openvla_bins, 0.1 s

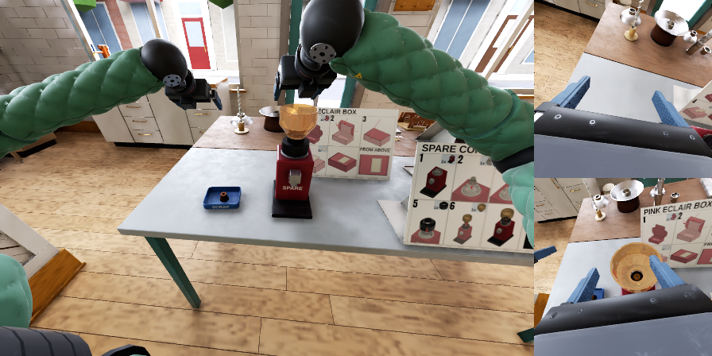R 74 -219 468, -9 0 100, 99 -7 9, 89. L -218 -241 595, 1 3 100, 100 1 -1, 110. Camera 481, 0 -80 -60

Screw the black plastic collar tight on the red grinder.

143 132 119 128 133 132 255 128 128 128 128 128 128 254
